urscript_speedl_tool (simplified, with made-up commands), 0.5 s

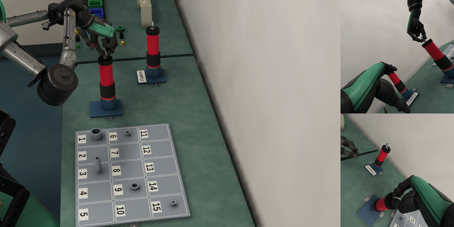R -232 954 1730, -1 100 0, 93 1 36, 3, tips 15 37 124, 24 54 125, 7 56 125, -10 41 61, -22 40 55. L -278 1028 1958, 64 70 -32, -63 71 31, 96, tips 15 12 123, 21 -106 124, 4 -106 125, -12 -107 122, -28 -104 102. Base. Camera 1184, 0 58 82, 100 0 0

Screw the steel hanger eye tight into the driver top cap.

right: speedl(in_tool([0.001, 0.005, 0.000, -0.01, 0.00, 1.07]), a=5)
right: rq_move(245)
right: set_thumb([0.000, -0.005, 0.001])
right: set_index([0.000, 0.002, 0.000])
right: set_middle([-0.002, 0.004, 0.002])
right: set_ring([0.002, 0.000, 0.004])
right: set_little([0.002, -0.002, 0.002])
left: speedl(in_tool([0.000, 0.000, 0.000, 0.00, 0.00, 0.00]), a=5)
left: rq_move(0)
left: set_thumb([0.000, 0.000, 0.000])
left: set_index([0.000, 0.000, 0.000])
left: set_middle([0.000, 0.000, 0.000])
left: set_ring([0.000, 0.000, 0.000])
left: set_little([0.000, 0.000, 0.000])
set_base([0.000, 0.000, 0.000])
